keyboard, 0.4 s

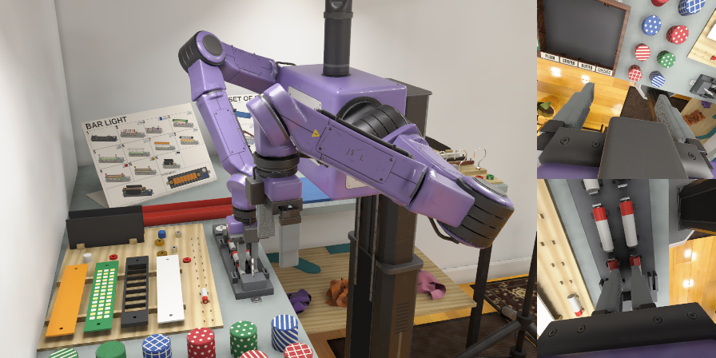R -56 670 1182, -1 100 0, 97 1 24, 17. L 10 407 779, 0 100 0, -33 0 94, 94. Base. Camera 1540, 0 36 93, 100 1 0

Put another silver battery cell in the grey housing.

R> a1 r9
